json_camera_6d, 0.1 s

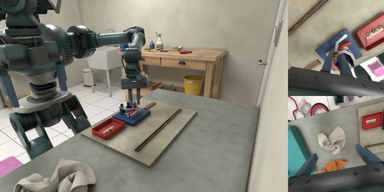R -257 -7 438, 3 93 37, 56 -32 77, 110. L -41 28 796, 3 93 37, -99 8 -12, 20. Base. Camera 413, -3 -93 -37
{"right": {"position": [-0.257, -0.007, 0.438], "rotation": [-0.830, -0.181, 0.527, 0.556, -0.324, 0.765], "gripper": 0.110}, "left": {"position": [-0.041, 0.028, 0.796], "rotation": [0.136, 0.367, -0.920, -0.990, 0.078, -0.115], "gripper": 0.020}, "base": [0.000, 0.000, 0.000]}

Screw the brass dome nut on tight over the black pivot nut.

{"right": {"position": [-0.257, -0.007, 0.438], "rotation": [-0.830, -0.181, 0.527, 0.556, -0.324, 0.765], "gripper": 0.110}, "left": {"position": [-0.041, 0.028, 0.796], "rotation": [0.595, 0.283, -0.752, -0.803, 0.243, -0.544], "gripper": 0.020}, "base": [0.000, 0.000, 0.000]}
